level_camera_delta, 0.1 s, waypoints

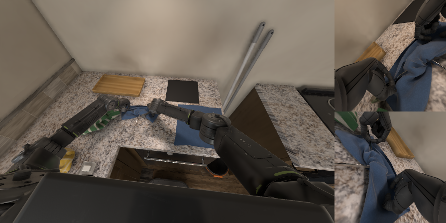R -107 628 435, 0 100 0, -43 0 90, 7, tips 15 25 90, 15 53 91, 5 36 62, -8 34 55, -18 33 50. L -267 609 454, 1 100 0, -27 0 -96, 0, tips 15 -31 92, 16 -43 91, 5 -38 54, -8 -35 49, -18 -35 44. Base. Head 6 54. Camera 1540, 0 81 58, 100 0 0

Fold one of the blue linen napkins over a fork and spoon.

R500501499500500500502t500499501i499501501m500500500r500500500l500500500 L490499506501503501501t500494497i501504497m500500500r500501501l501501500 B500500500 E499500
